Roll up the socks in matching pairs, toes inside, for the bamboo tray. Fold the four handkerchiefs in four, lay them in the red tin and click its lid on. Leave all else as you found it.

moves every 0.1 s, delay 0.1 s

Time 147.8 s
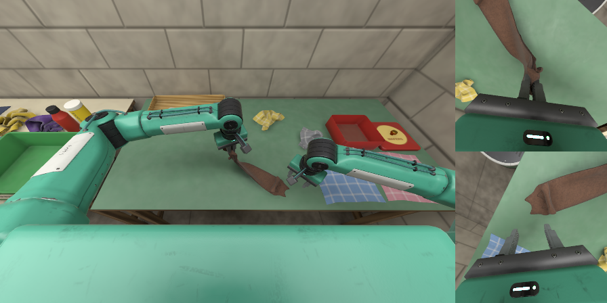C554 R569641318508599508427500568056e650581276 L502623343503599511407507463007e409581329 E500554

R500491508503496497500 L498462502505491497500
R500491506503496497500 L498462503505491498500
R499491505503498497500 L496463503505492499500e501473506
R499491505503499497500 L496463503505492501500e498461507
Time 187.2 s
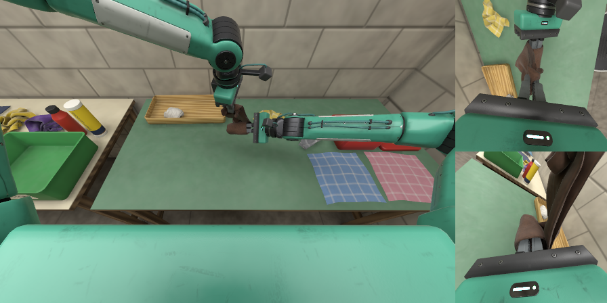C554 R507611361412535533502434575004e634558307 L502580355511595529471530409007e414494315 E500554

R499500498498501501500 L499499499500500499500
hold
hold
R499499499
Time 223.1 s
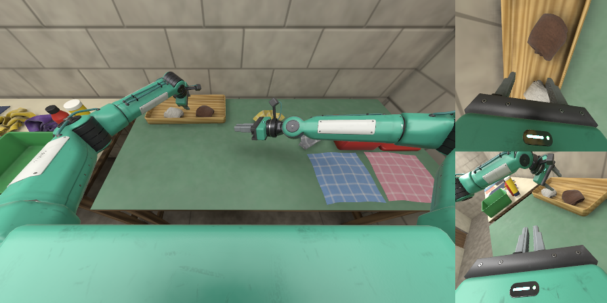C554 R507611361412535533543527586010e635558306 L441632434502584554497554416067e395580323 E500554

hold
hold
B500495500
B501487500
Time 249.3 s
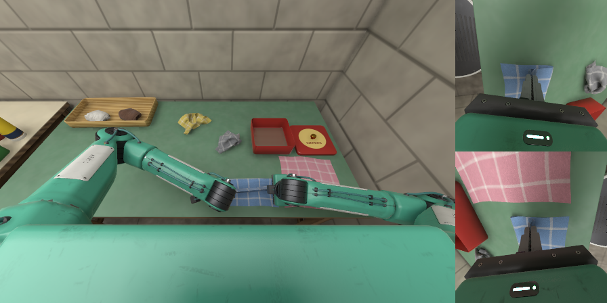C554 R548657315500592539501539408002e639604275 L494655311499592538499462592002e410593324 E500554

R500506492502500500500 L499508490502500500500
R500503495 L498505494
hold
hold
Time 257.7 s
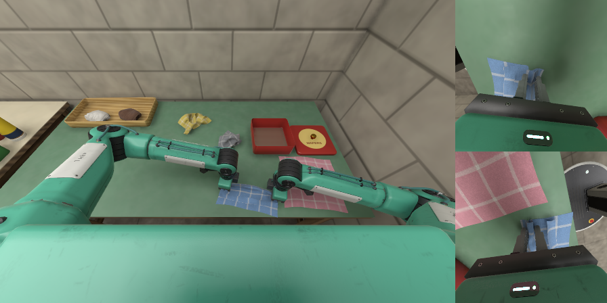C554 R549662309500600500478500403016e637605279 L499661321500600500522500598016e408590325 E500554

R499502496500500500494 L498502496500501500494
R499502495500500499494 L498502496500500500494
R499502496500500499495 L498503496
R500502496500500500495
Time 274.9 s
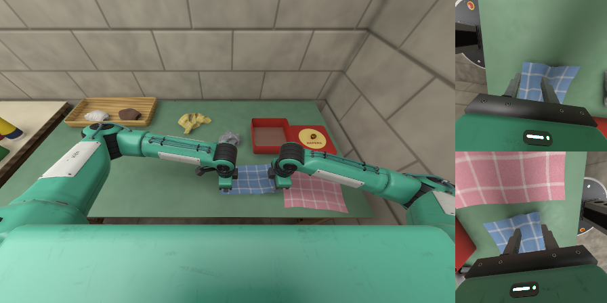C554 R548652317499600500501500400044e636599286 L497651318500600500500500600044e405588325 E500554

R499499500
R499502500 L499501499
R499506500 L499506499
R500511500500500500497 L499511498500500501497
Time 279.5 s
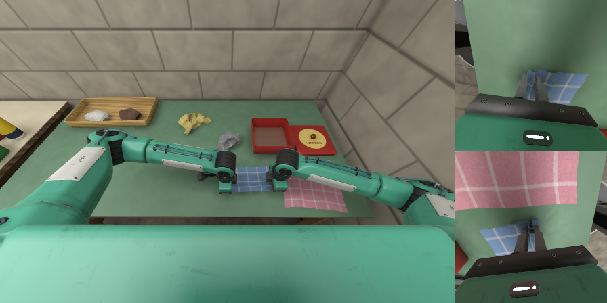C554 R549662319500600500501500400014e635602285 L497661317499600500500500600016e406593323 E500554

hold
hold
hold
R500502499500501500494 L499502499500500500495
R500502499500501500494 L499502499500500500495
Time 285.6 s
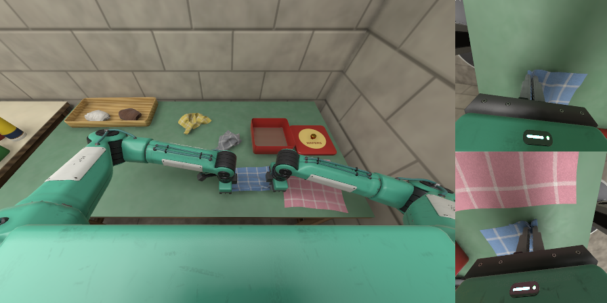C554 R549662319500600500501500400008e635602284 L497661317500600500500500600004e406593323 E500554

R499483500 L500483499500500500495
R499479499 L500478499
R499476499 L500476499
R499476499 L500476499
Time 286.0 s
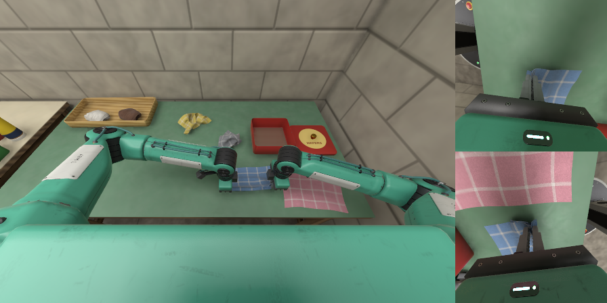C554 R549656318500600500501500400008e636600285 L497655317499600500500500600002e406590324 E500554

R499475500 L500476501
R499474502 L499475502
R499472504 L499472505
R499472505 L499471507
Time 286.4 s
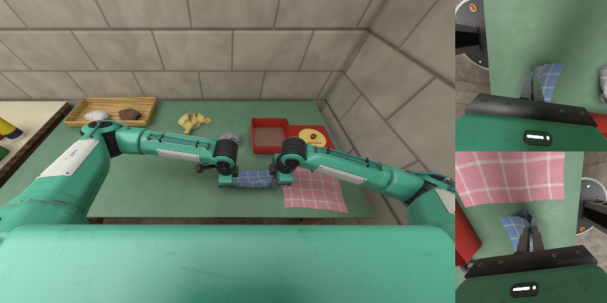C554 R549646319500600500501500400008e636597288 L497645318500600500500500600002e405585326 E500554

R499472506 L500471508
R499475506 L500475507
R499479505 L500479506
R499485503 L499485504e499489503
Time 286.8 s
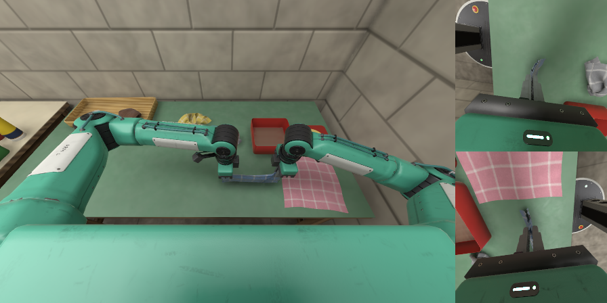C554 R549636322500600500501500400008e636593292 L497635321500600500500500600002e405579328 E500554

R499491501 L499492501
L499497500
hold
R500500499
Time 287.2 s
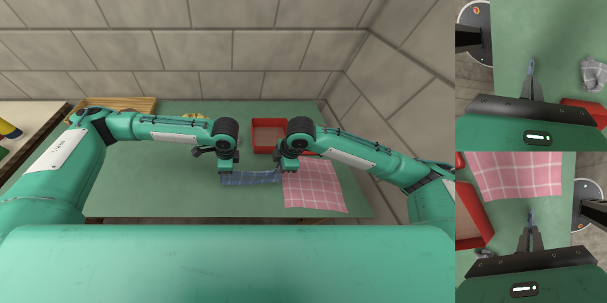C554 R549630323500600500501500400008e635592293 L497629322499600500500500600002e405576329 E500554

hold
hold
hold
L499500499
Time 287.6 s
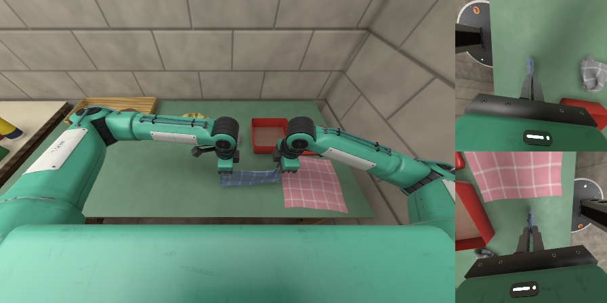C554 R549630323500600500501500400008e635592293 L497629322499600500500500600002e405576329 E500554

hold
hold
hold
hold
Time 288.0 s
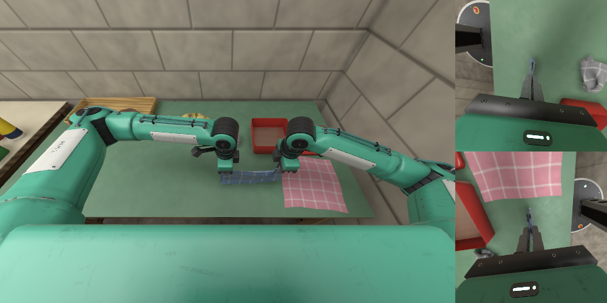C554 R549630323500600500501500400008e635592293 L497629322499600500500500600002e405576328 E500554

hold
hold
hold
hold
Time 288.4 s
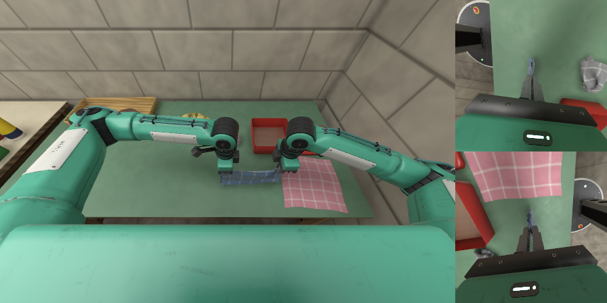C554 R549630323500600500501500400008e635592293 L497629322499600500500500600002e405576328 E500554

hold
R499499491 L499500490
R499500481 L499500481500499499500
R499500473 L500500473
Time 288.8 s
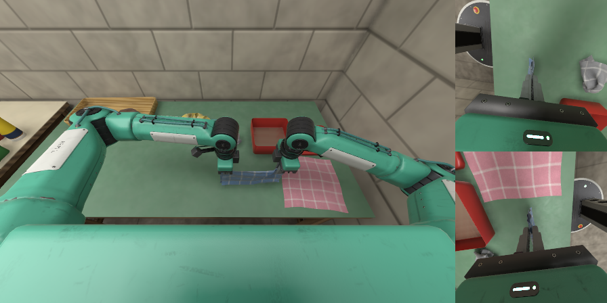C554 R549630322500600500501500400008e635592293 L497630321499600500500500600002e405576328 E500554

R499500470499500500500 L500500470
R499501474 L499501473
R500502481 L499501481
R500505492 L499504493
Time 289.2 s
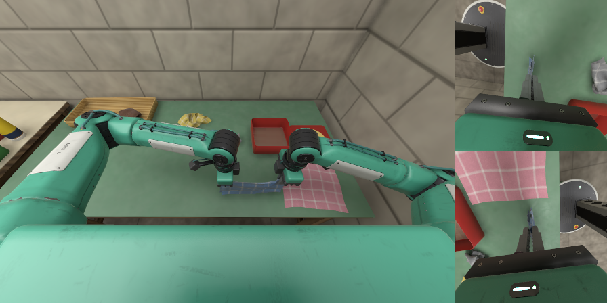C554 R549631311500600500501500400008e637593290 L497630310500600500499500600002e407579328 E500554

R499508501 L500508501
R499511507 L500512507
R499513509 L499513509
R499513510 L499513510
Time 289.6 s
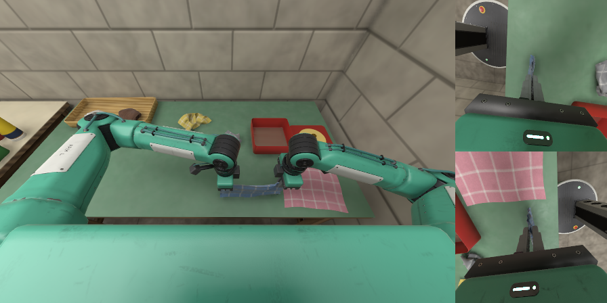C554 R549634310500600499501499400008e638594288 L497633310500600500499500600002e407581328 E500554

R499511510499500500500 L499512510499500500500
R499511511498500500500 L500511511498500500500
R499511512497500500500 L500511512497500499500
R498511512497500500500 L500512512497500499500
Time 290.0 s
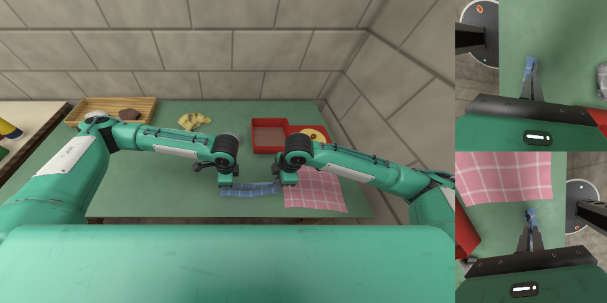C554 R549640315500600497501497400008e637596288 L497639315500600498499502600002e406583327 E500554

R498511512496500500500 L500512512496499500500
R498511512496500500500 L500511511496500500500
R499511512496500500500 L500510511496500500500
R499510511496500500500 L500510511496500500500
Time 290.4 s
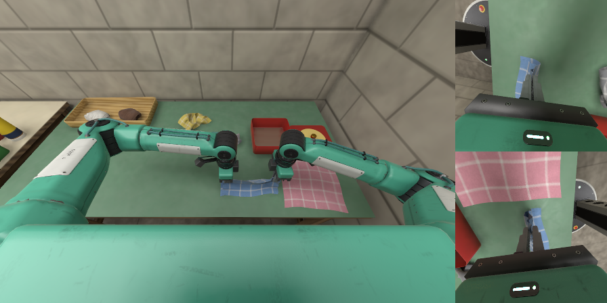C554 R548645321500600492501492400008e634598290 L498644320500600492499508600002e405585326 E500554

R498510511496500500500 L501510511495500500500
R498510511495500500500 L501510510495500500500
R498510511495500500500 L501511510495500500500
R498509510495500500500 L501510510495500499500
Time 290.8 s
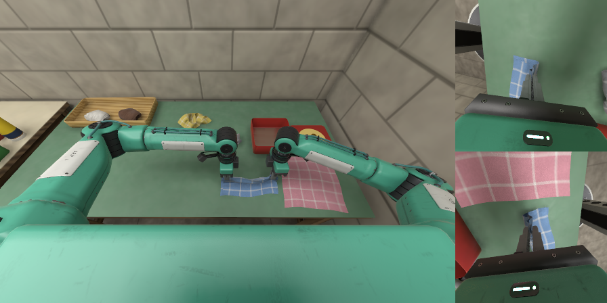C554 R548650326500599484501484401008e631599293 L498649325500599485499515599002e406587325 E500554

R498509509495500500500 L501509510495500499500
R498509509495500500500 L501509509495500500500
R498509508495500500500 L501509508494500500500e507502501
R498508508494500500500 L501509508494500500500
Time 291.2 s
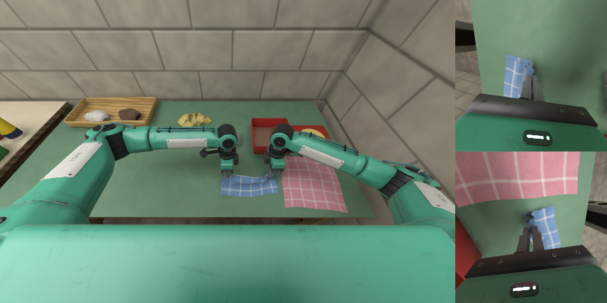C554 R547654330500597477501477403008e628601295 L499653330501597477499523597002e408589325 E500554

R498508508494500500500 L500508508494500500500
R499508507494500500500 L500508506494500500500
R498507506494500500500 L500507506494500500500
R499505505495500500500 L501506505495500500500
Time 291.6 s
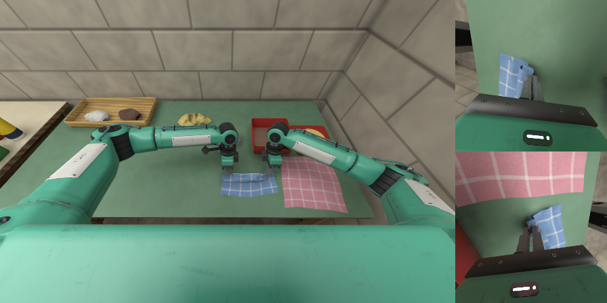C554 R547659334500595468501468405008e623603298 L499657333501595468499532595002e411591325 E500554

R499504504496500499500 L500504504496500500500
hold
hold
hold
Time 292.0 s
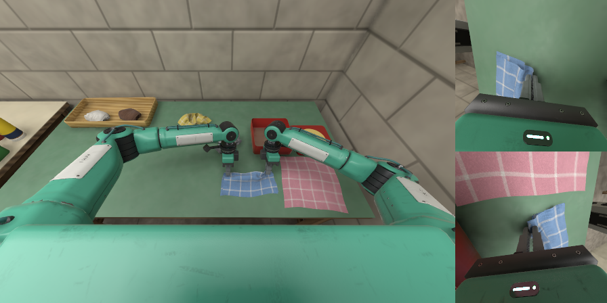C554 R546661335500592462501462408008e620604300 L499659335501593462499538593002e413593325 E500554

hold
hold
R500499499500500500510 L500499500500500500510
L500498500500500500512
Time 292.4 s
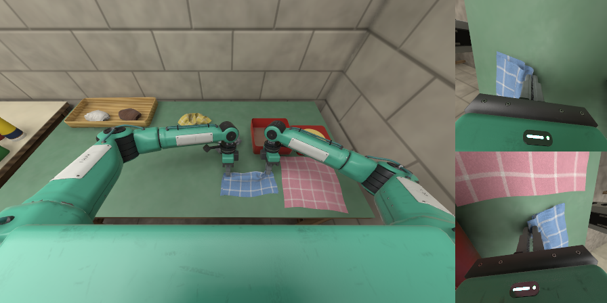C554 R546661335500593462501462407008e621604300 L499659335501593463499537593002e413593325 E500554

R500498500
R500498500501500500506 L499497500500500500506
R500497501 L499497502
R500496501500500500506 L499496504500500500506
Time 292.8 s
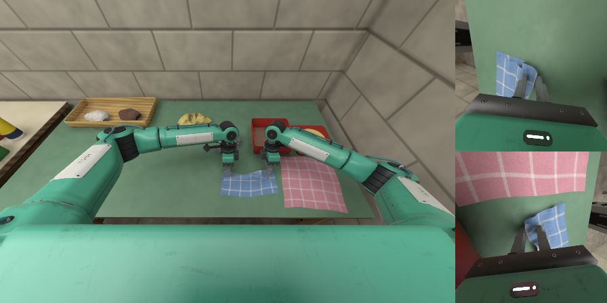C554 R546660336500593463501463407023e621604300 L499659335501593462499538593020e413592325 E500554

R499494502 L500495504
R499492502500500500505 L500492504501500500505
R499487501503500500500 L500487504504500500500
R500482500507500500506 L499482504506500500505
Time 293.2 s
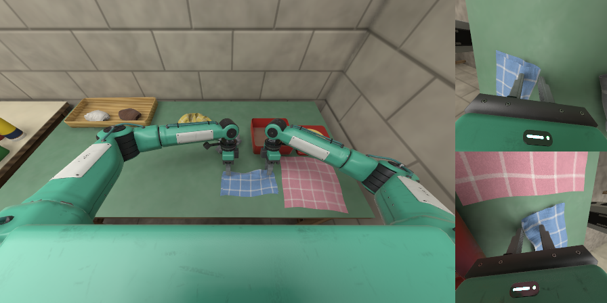C554 R546658337500593463501463407034e621603301 L499657337501593463499537593031e413591325 E500554

R500480500509500500500 L499481502508500500500
R499481500508500500500 L499482502508500500500
R499489500505500500500 L499489501505500500500
R499496500 L499496500502500500500
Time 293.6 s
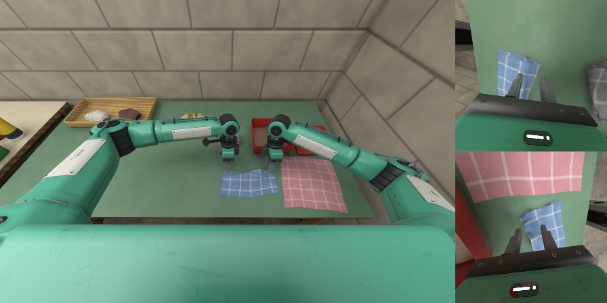C554 R547652337500596472501472404040e624600300 L499651339500596471499529596036e411587327 E500554

hold
R499499499
R499499498500500500503 L499499499
R498499498500502500500 L498498499
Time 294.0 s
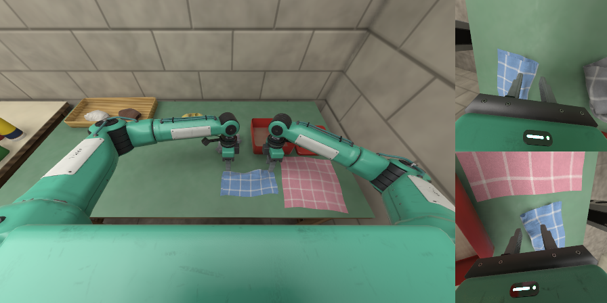C554 R546650337500597474501474403040e624600300 L499649339500597474499526597036e411586327 E500554

R497499498501505499500 L496498499
R495499497501508499500 L494498499
R494498496502510499505 L494498499500500500503
R494498496502511499500e499500501 L493497499
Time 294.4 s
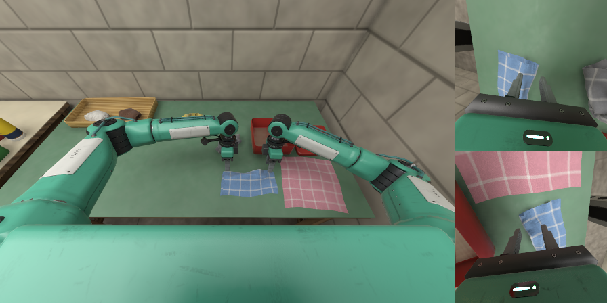C554 R545650337499597475494475403043e624600300 L498649339500597474499526597036e410586327 E500554

R494498496502512498504 L492497498
R493498496502513498500 L492496498
R491499495503514498500 L492496498e493496499
R491498495503515498500 L491496499e493495499
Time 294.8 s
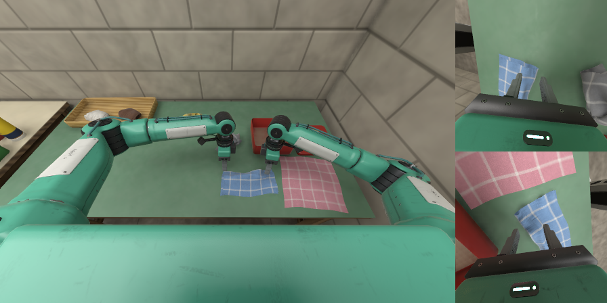C554 R543649335497598478477478405052e624601299 L495647339500597474499526597039e407585326 E500554

R491498496503516498506 L490497499e492495499
R491498496503517498500 L489497499e491497498
R491499495503517498503 L489496498
R491498494503517498500 L489495498
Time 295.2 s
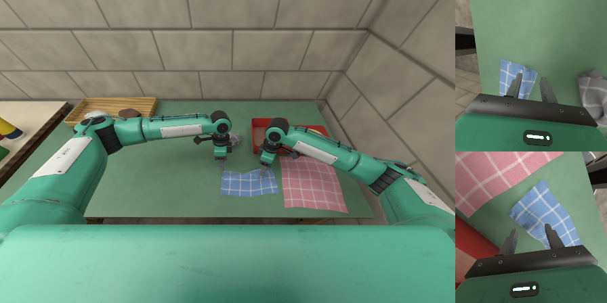C554 R539649334496599483455483412058e623603299 L491646338500597474499526597039e403583325 E500554

R491498494503517498503 L489496498500500500503
R491498495503518498500 L488496499
R490498495503518498500 L487496499
R490498494503518498500 L487495499
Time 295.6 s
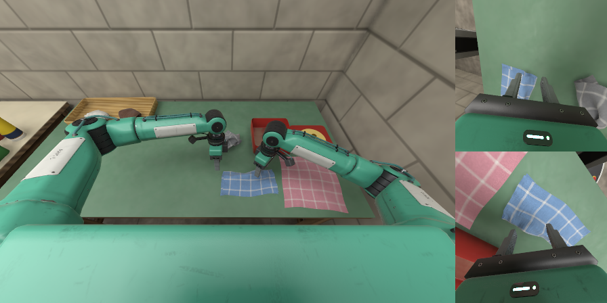C554 R536649332496599489433489426064e621606298 L487645338500597474499526597042e399582324 E500554

R491498494503518497506 L488495498
R491499494503517498500 L487495498
R491499495503516498503 L487495499
R492499495503516498500 L486495499
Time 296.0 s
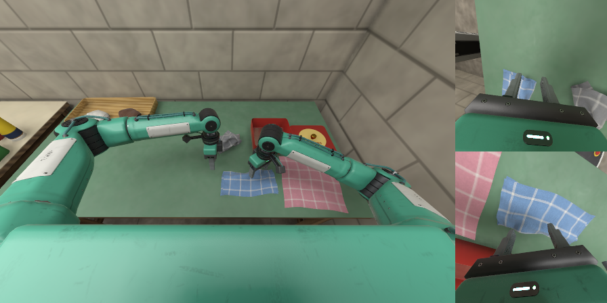C554 R532648330497600494416494446070e618609298 L482643338500597474499526597042e394581322 E500554

R492498495502516498503e493501505 L486495499500500500503
R492499495502515498500e494499507 L486495499
R493500495502514498500e495497507 L486494500
R492505494502513499500e494502503 L483494499
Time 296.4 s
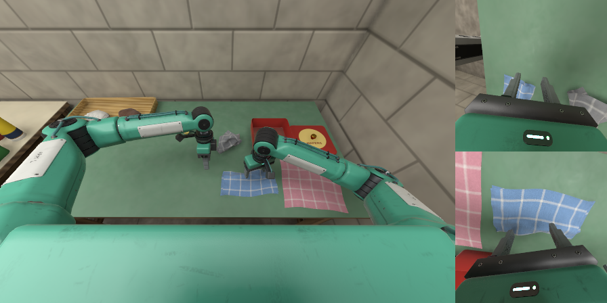C554 R529648328499600498406499467076e615611299 L476641338500597474499526597045e389580320 E500554

R492510494501513500500 L480493499
R491518493500514500500 L478493499
R492522494500514500504 L477492499
R494521496500511500500 L480494499
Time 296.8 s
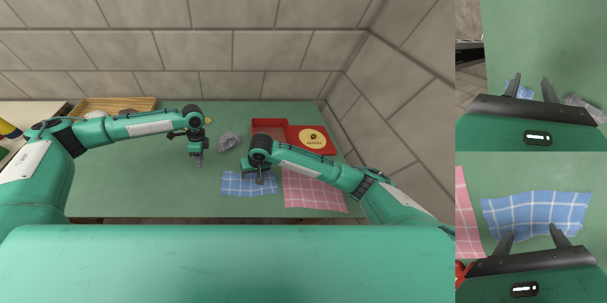C554 R525653326500600500401500486076e613614298 L468639338501597474499526597045e383577316 E500554

R495516496500508500500 L484495499
R497509497 L492497499
hold
hold
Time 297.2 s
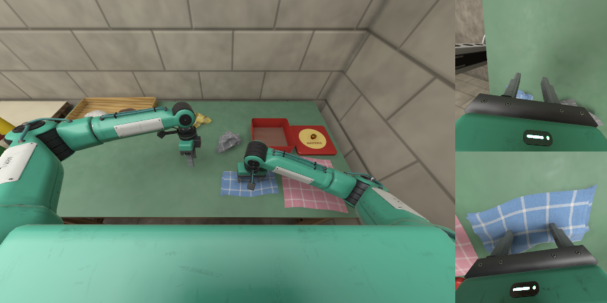C554 R523660325500600499400500498080e611618296 L461637338500597474499526597045e377576313 E500554

hold
hold
R500499499500501500500
hold
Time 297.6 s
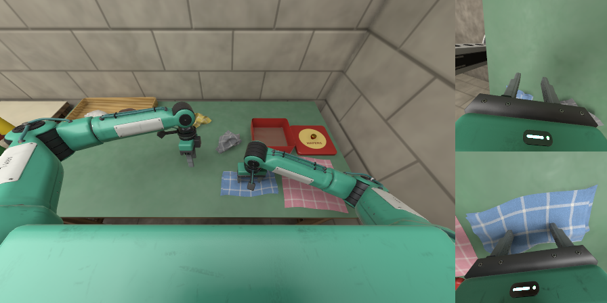C554 R523660325500600499400500498080e610618296 L461637338500597474499526597045e377576313 E500554

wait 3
R501499499 L501499499
hold
R501500500
hold
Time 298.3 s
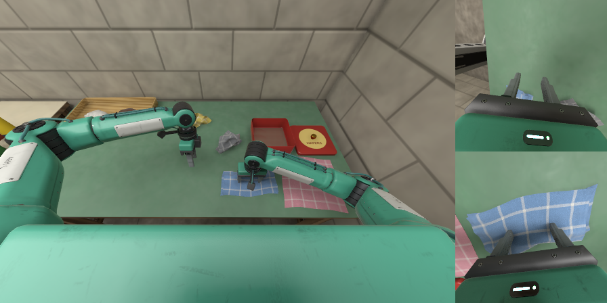C554 R523660325500600499400500499080e611618296 L461637338500597474499526597045e378576313 E500554

hold
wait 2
R501501499
R501502499
R500502499
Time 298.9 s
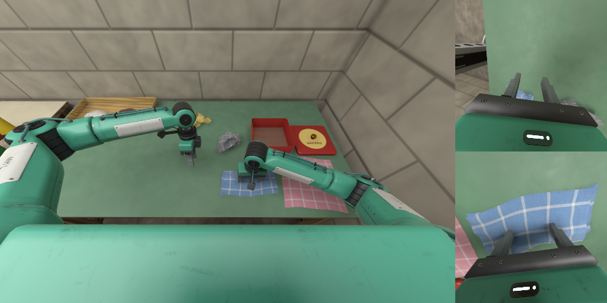C554 R524660325500600499400500499080e611618295 L461637338500597474499526597045e378576313 E500554

R500502499
R500503499
R500503499
R500502499
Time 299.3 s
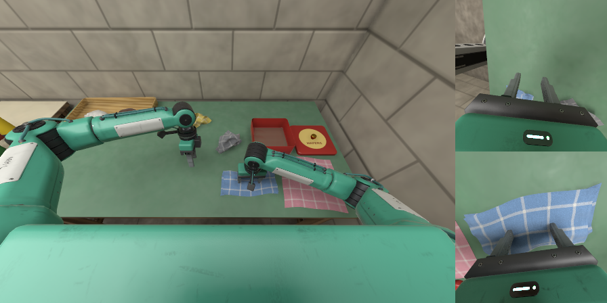C554 R524662325500600499400500499080e611618295 L461637338500597474499526597045e378576313 E500554

R500502499
R501503499
R501503499500500500493
hold
